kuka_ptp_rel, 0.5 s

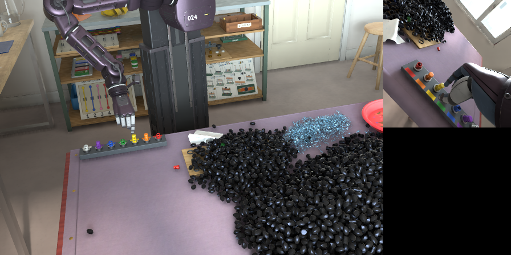R joints 61 101 -123 128 -15 -35 105, 255 -374 70, 0 0 -100, 99 -16 0, 10, tips 12 24 105, 12 55 105, 6 37 62, -8 34 55, -18 33 49. Torso joints 663. Base. Camera 1402 -781 733, -76 42 -49, 52 85 -7

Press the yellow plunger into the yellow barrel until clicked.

PTP_REL {A1 0.36, A2 -2.22, A3 -2.50, A4 -1.95, A5 -3.63, A6 -0.61, A7 4.08}
GRIP(10.0)
